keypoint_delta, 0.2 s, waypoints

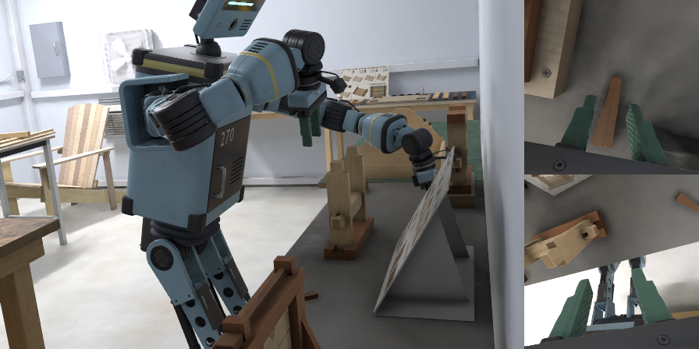R 93 220 1355, 4 96 27, -46 25 -85, 44. L 485 537 1767, 24 97 -8, -33 0 -94, 34. Base. Camera 561, -2 22 98, 100 9 0

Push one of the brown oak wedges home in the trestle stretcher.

R500500500 L503510499500500501500500501 B500500500
